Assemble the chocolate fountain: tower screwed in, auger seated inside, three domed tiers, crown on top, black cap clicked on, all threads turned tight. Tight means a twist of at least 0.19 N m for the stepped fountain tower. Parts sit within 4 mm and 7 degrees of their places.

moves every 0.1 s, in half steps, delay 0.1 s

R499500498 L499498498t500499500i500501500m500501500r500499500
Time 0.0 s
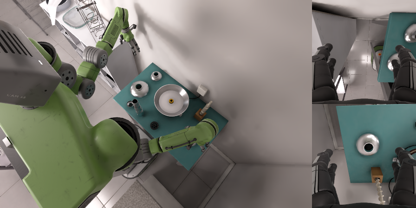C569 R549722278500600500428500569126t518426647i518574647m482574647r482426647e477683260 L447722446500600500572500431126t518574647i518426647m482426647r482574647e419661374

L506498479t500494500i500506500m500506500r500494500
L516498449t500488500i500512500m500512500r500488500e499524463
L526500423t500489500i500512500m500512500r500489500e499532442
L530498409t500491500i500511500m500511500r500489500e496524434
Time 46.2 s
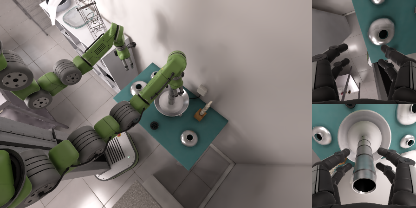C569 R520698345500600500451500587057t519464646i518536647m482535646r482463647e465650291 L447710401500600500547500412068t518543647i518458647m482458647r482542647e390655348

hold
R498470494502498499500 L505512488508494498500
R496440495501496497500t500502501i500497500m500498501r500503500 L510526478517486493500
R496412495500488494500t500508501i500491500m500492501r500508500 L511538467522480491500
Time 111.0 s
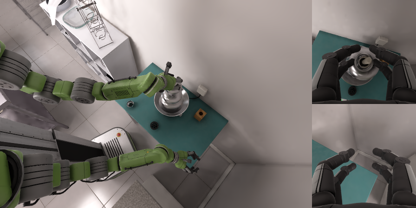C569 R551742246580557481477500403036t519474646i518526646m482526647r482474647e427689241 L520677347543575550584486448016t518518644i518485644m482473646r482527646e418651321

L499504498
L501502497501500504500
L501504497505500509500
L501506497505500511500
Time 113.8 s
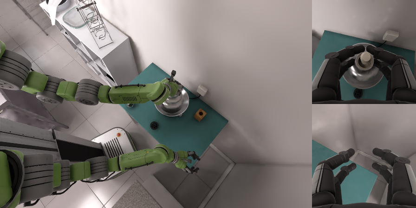C569 R551742246580558481477500403036t519474646i518526646m482526647r482474647e427689241 L521689347534576555585499448006t518513643i518492641m482474646r482527646e423651320

Lt500521503i500474505m500490500r500510500
Lt500519502i500477503m500484500r500515500
Li500486501m500484500r500512500
Lm500492500r500505500
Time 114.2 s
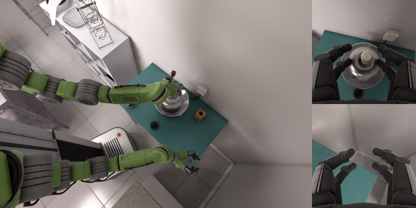C569 R551742246580558481477500403036t519474646i518526646m482526647r482474647e427689241 L521690347534576555585499448057t518537647i518464647m482462646r482538647e423651320

Lm500499500
L496498499m500503500r500499500
hold
hold
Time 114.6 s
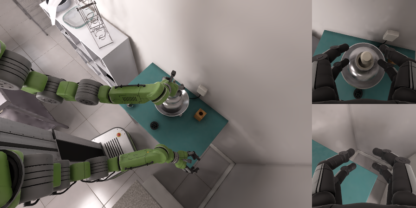C569 R551742246580558481477500403036t519474646i518526646m482526647r482474647e427689241 L521690347534576555585499448063t518540647i518461647m482459646r482541647e423651320

hold
L490480488
L481464472t500502500i500497500m500498500r500502500
L471458453501498497500
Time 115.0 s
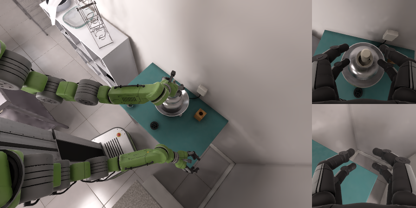C569 R551742246580558481477500403036t519474646i518526646m482526647r482474647e427689241 L520687345534576555585499448063t518540647i518460647m482460646r482540647e422651319

L463468440501494497500i500498500
L456484432501488496500
L450506434500484494500
L441534458501484496500
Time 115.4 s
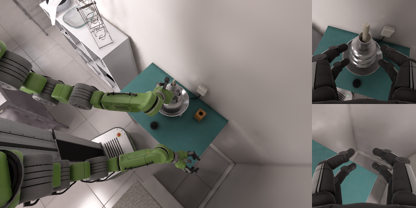C569 R551742246580557481477500403036t519474646i518526646m482526647r482474647e427689241 L512683333534575557588497453067t518541647i518458647m482458646r482542647e418650314

L433554485501484497500
L426568510502484499500
L421574522503484501500
L420576525503484501500
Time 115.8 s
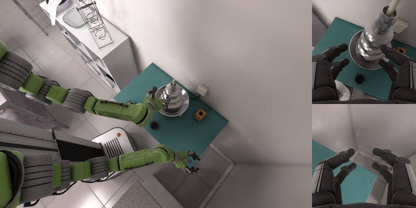C569 R551742246580558481477500403036t519474646i518526646m482526647r482474647e427689241 L499694330529573562593495463067t518541647i518458647m482458646r482542647e408658313

L422576524503484501500
L424576524503486501500
Re503502501 L422576524503486503500e448528514
L422576524503484503500
